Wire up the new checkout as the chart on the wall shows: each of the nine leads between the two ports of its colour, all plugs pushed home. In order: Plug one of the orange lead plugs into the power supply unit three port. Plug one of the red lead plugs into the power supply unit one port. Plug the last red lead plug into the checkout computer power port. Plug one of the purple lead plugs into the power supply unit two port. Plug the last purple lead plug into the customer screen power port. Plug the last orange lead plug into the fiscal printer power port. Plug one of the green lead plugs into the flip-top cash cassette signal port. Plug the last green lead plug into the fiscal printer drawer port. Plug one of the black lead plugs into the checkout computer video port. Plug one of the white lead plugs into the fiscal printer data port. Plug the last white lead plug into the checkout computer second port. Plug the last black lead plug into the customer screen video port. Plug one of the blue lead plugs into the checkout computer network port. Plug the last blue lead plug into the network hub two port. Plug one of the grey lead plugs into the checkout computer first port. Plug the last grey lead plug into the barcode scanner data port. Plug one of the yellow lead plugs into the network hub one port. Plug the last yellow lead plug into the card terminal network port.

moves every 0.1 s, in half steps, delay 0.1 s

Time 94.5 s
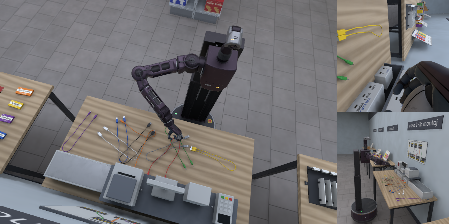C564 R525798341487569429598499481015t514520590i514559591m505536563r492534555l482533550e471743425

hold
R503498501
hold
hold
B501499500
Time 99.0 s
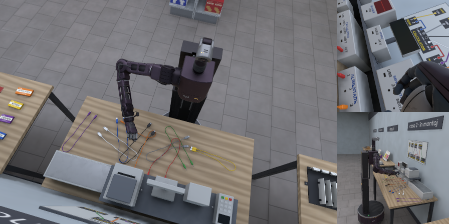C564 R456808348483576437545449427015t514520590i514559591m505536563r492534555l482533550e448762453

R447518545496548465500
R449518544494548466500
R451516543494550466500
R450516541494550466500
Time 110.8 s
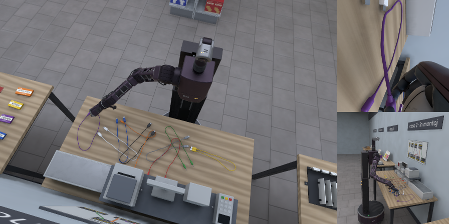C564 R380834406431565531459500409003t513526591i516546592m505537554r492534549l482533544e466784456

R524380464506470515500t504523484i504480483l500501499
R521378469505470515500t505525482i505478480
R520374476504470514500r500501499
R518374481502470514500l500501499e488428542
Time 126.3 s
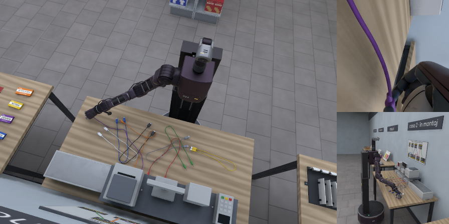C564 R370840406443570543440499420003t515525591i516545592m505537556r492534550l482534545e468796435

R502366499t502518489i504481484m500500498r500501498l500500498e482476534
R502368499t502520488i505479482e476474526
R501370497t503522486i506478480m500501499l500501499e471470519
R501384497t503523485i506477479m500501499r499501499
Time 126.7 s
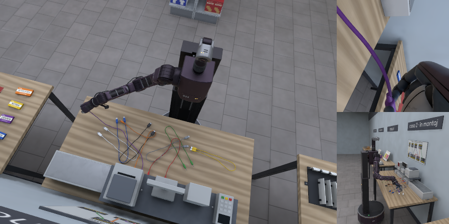C564 R371815406443570543440499420003t515526591i516545592m505537554r492534548l482534544e464791441

R502408499
R502438499l500501499
hold
hold
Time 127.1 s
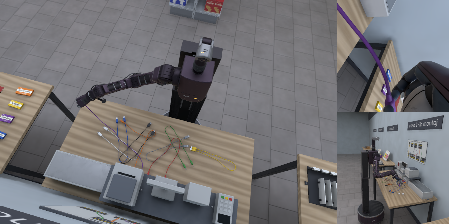C564 R371798406443570543440499420003t515526591i516546593m505538553r491535547l482535543e460787442

R502498499
hold
hold
R502500499
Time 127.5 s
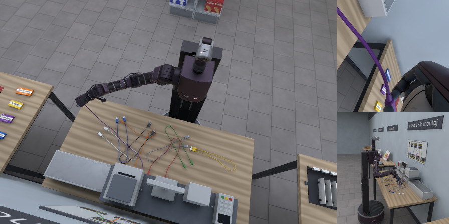C564 R371798406443570543440500420003t515526591i516546593m505538553r491535547l482535542e460787442

R501510497e498510501
R501526497e498524501
R502540499e500540500
R502552499e502548499
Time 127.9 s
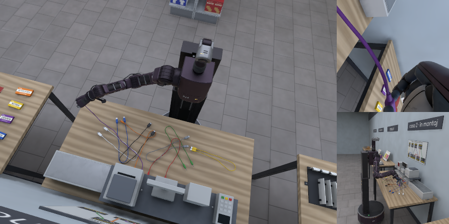C564 R371801406443570543440499420003t515526591i516546593m505538553r491535547l482535542e460791442

R502556499e502550499
R502552499e502548499
R502546499e500546500
R502544499e499546498
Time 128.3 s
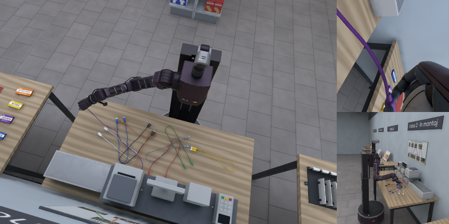C564 R371812406443570543440500420003t515526591i516546593m505538553r491535547l482535542e461801442

R502542499e499544498
R502540499e497542499
R501542497e498544501
R503544497e498546501
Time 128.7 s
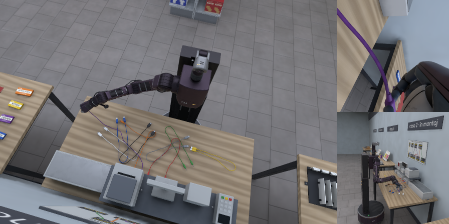C564 R371821406443570543440500420003t515526591i516546593m505538553r491535547l482535542e461810442

R502540499e498544501
R502524499e496534500
R502508499
hold
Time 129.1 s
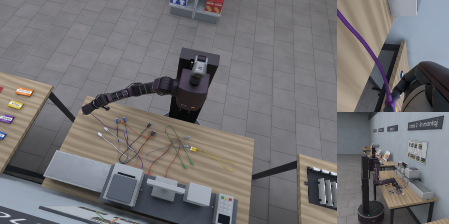C564 R371828406443570543440499420003t515526591i516546593m505538553r491535547l482535542e460817442

hold
hold
hold
R507474497503490503500
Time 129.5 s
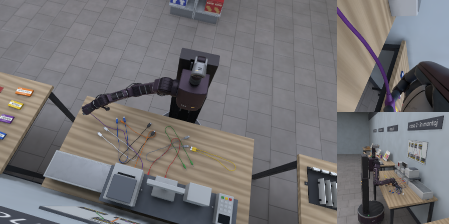C564 R371828406443570543440499420003t515526591i516546593m505538553r491535547l482535542e460817442

R515446494504482505500
R522418490506470508500
R528408490507462512500
R532406488506456515500
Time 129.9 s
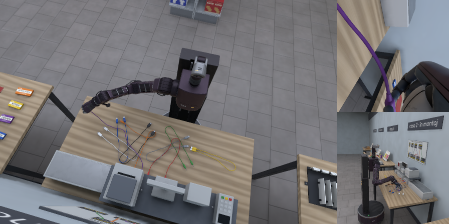C564 R375811404430564532459500409003t515526591i516546593m505538553r491535547l482535542e459812449

R535410489505452515500t501522484i506477478r500501500
R540414487505450517500
R547418484503450518500
R553424481503450518500
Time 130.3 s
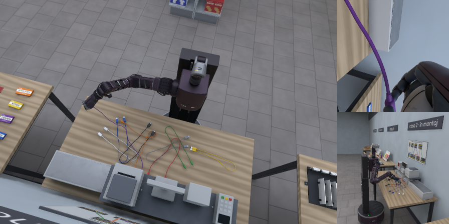C564 R381797401417555511487500401003t515526591i516546593m505538553r491536547l482535542e459806457

R559428481501450517500
R563432479499450518500
R567436478496450517500
R568438475496450517500
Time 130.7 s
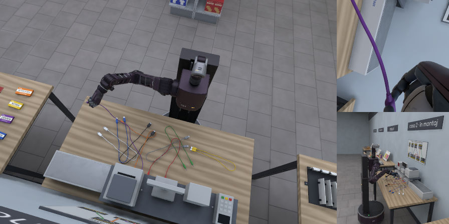C564 R393783396413545481521500402003t514526591i516546593m505538553r491536547l482535542e461804461

R568440475494450516500
R570442476492450517500e498486510
R570444476491450515500e495484509
R574446475492450512500e491476510
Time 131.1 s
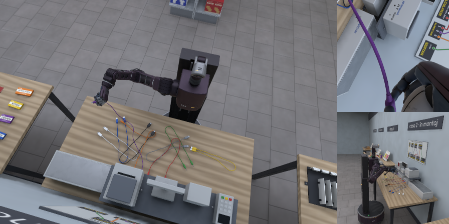C564 R407771391420534451552500415003t514527591i516546593m505538553r491536547l482535542e460801463

R578448473493450509500e487474506
R584454472495448504500e484474503
R588456473500448500500e480462504
R590462472505450496500e476460500
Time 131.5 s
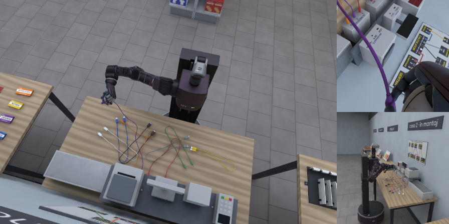C564 R424761385440530426578501437003t514527591i516546593m505538553r491536547l482535542e457795465

R596468470508452494500e470464487
R598472471510452493500e466468478
R598476471510452493500e466468471
R600476470513452494500e463466466
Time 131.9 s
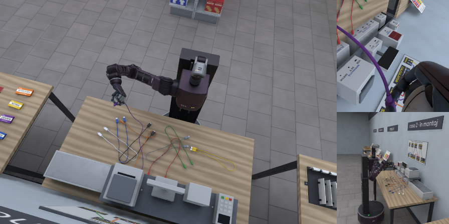C564 R444756379468537413594501466003t513527591i516546593m505538553r491536547l482535542e451788461

R600476470514452496500e460462458
R599478468512452497500e461456460
R599478468512452497500e460454452
R599478468513452499500e459450441
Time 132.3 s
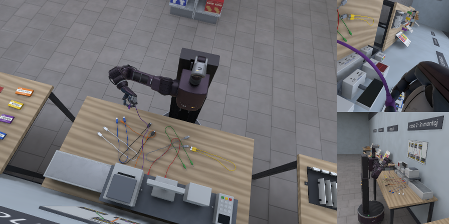C564 R464752374497545411600501497003t513527591i516546593m505538553r491536547l482535542e444780453

R599476468513452501500
R599478468512452502500
R599482466512454502500
R601492461512456502500
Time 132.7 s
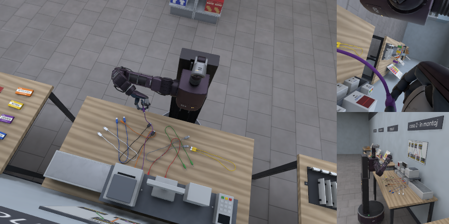C564 R485748368525553419595501530003t513527591i516546593m505538553r491536547l482535542e436767439

R603508451512462503500
R596536439511474504500
R582562432508486503500
R563584429506496504500
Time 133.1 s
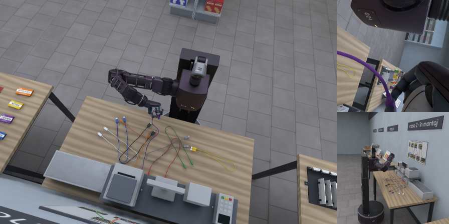C564 R504754357539560430588500548003t513527591i516546593m505538553r491536547l482535542e434753424

R545598428506504504500
R534602427506512504500
R528602425506518504500
R524596424506528504500
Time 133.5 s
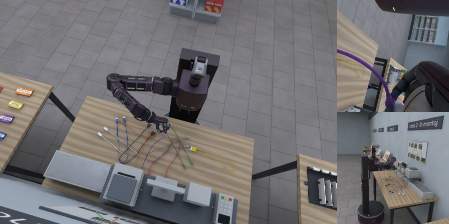C564 R511774342533564431590500543003t513527591i516546593m505538553r491536547l482535542e435750411

R518588425506538504500t504521485i506476476
R511568434503540503500
R507552445503540501500
R505542452503538501500
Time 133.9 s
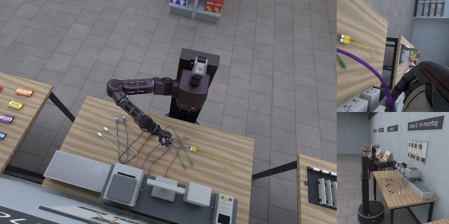C564 R513789329514568428598500519003t514527591i516546593m505538553r491536547l482535542e439743399

R503534457503532501500e528456455
R504528459503528501500
R500528459502526499500
R496528450500530500500
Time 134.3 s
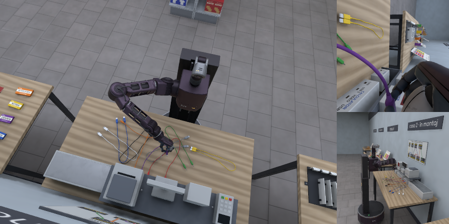C564 R513796320499570428600500499003t514527591i516546593m505538553r491536547l482535542e442742390

R494534431500532500500e517532445
R495534424500532500500e530504439
R499522448498520501500e526492458
R500508480e509498485
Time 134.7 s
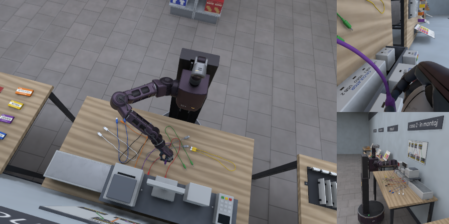C564 R512802307486570430598500480003t514527591i516546593m505538553r491536547l482535542e447745379

hold
hold
hold
hold
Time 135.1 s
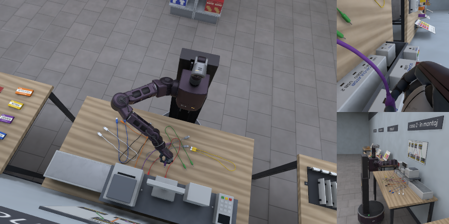C564 R512802307485569429598500480003t514527591i516546593m505538553r491536547l482535542e447745379

hold
R503500501
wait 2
R499508477500506500500e513494484
R497516458500510500500e522488471
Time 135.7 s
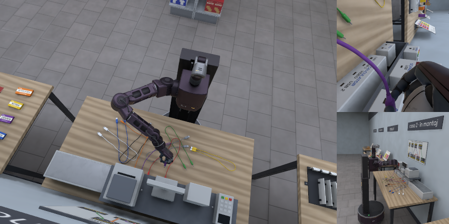C564 R511803306484569430598500478003t514527591i516546593m505538553r491536547l482535542e447745378

R499514463e521490473
Re509496490
R500498500
hold
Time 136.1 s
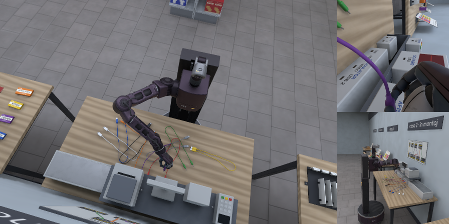C564 R511804301482569430597500475003t514527591i516546593m505538553r491536547l482535542e450743374

hold
hold
R502516495502500499500e507502491
R500530491e513500484
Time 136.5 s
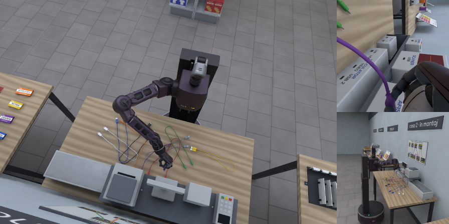C564 R511806300482570431597500475003t514527591i516546593m505538553r491536547l482535542e451743374

R498538486e520496476
R497534482e522494475
R496524480503500501500
R496512480
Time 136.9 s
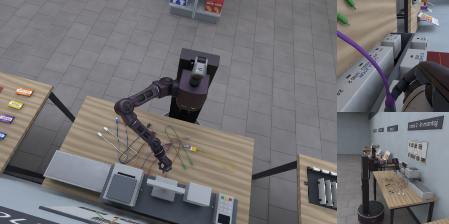C564 R510812297483570431597500476003t514527591i516546593m505538553r491536547l482535542e455742369

R497504484500500500500
R500500489
R499498492e507496495
R499498492
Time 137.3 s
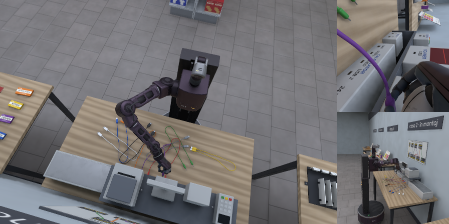C564 R509813294483571431597500476003t514527591i516546593m505538553r491536547l482535542e456743368

R499498494
R499498492
R496498491
R496498491
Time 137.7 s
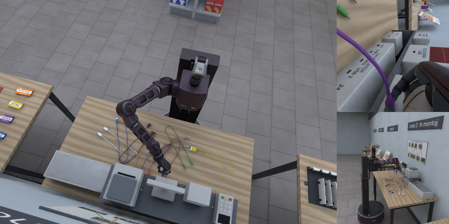C564 R509813294483571431597500476003t515527591i516546593m505538553r491536547l482535542e456742368

R496500491i506477478
hold
hold
hold
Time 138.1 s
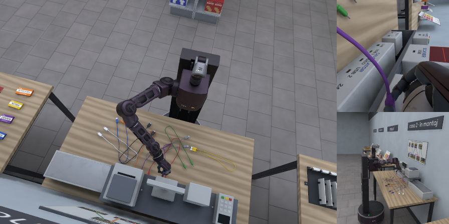C564 R509812293483571431597500476003t515526591i516546593m505538553r491536547l482535542e457742367

R496500491
R493500488
R491500484
R490500482
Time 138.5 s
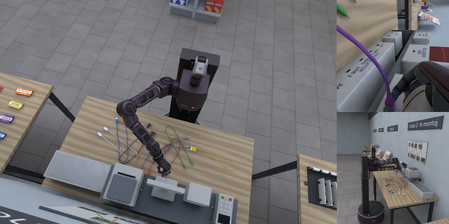C564 R509812293483571431597500476003t516526591i516546592m505538553r491536547l482535542e457742367

R489500481
R489502481
R489502481
hold
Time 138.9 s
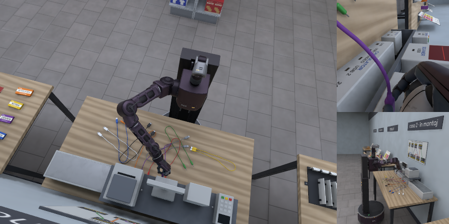C564 R508812291483571431597500476003t517526591i516546592m505538553r491536547l482535542e457742367

hold
hold
R498500496t499513494i503485490
R503500503t500501499i500498499
R504500505t500498500i500502500
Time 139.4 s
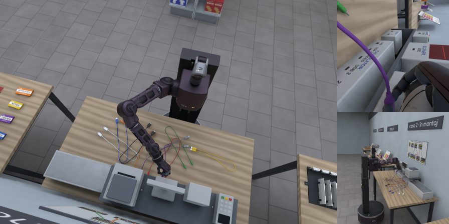C564 R508812291483570431597500476003t517526591i516546592m505538553r491536547l482535542e457742367

Rt500496500i499504500
Rt499491500i499511500m500499502r500500501l500500501
R504496505t498491501i498513499m500499505r500498503l500499503
R510476522t498497499i499509499r500498505l501498505
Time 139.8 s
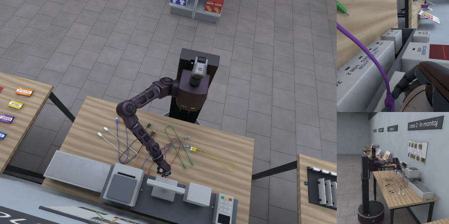C564 R508812292483570431597500475015t516518591i514556592m505537555r491536548l481535543e457742367

R513454545502498499500m500500505r500499503l500499503
R518440566t499503499m500500505r500500502l501498503
R522440582i500499500r500500502l501499502
R523458577m500500503l501499503e496450541
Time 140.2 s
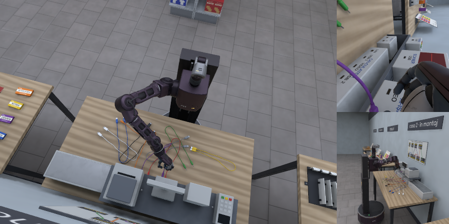C564 R511802303484571431597500476016t515519590i514559591m505537561r491534552l482533548e455732374

R519478564
R513492536r500500502
R506498515
hold
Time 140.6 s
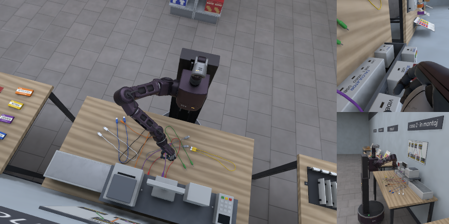C564 R514799312483571431597500476015t514520590i514559591m505537562r491534554l482532550e455728378

Rr500500501
hold
R503494501
R503482501e500482500
R503464501e500464500
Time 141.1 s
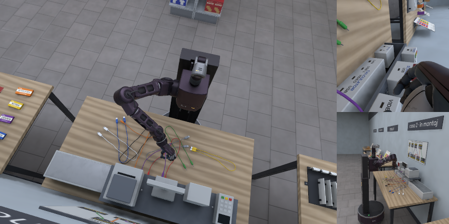C564 R514798312484571432597500476015t514520590i514559591m505537562r492534555l482532550e455726379

R503448501e501450502
R503444501e502446504
R503448501e501450502
R502458499e497460497
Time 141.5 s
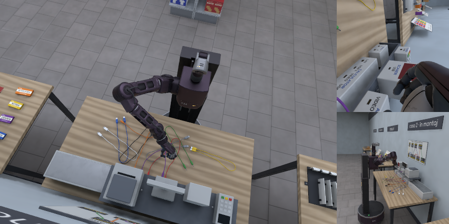C564 R514787312484571432597500476015t514520590i514559591m505537562r492534555l482532550e455716379

R502476499e496476495
Re497492499
hold
hold
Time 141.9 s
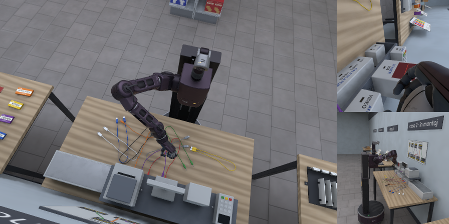C564 R514785312484571432597500476015t514520590i514559591m505537562r492534555l482532550e455713378

hold
hold
B500501500
B498508500
B496519500
